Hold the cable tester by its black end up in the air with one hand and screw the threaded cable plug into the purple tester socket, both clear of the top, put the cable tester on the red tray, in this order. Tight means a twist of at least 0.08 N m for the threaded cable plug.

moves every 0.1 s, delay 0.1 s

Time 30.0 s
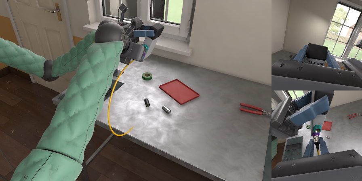C537 R504596426528561574584521450020e442601274 L522573434586482453451493413060e381656503

R498498500522504539500
R499498500522504539500
R499498500522505539500
R499498500522505539500
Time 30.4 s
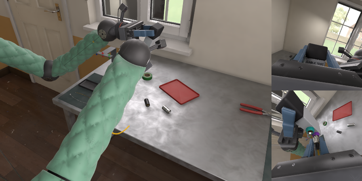C537 R504596426501541591551578464020e437617277 L521573433586482453451493413060e381656503

R499498500522505540500
R499498500522505539500
R500498500522504539500
R500498500522504540500
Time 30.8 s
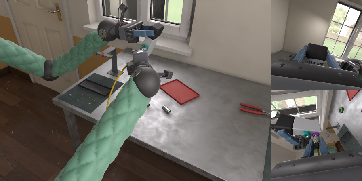C537 R504595427493504600494600495020e427637283 L521573433586482452450493413060e381656504

R500498500522504540500
R500498499521504537500
R500498499517503531500
R500498499512502522500
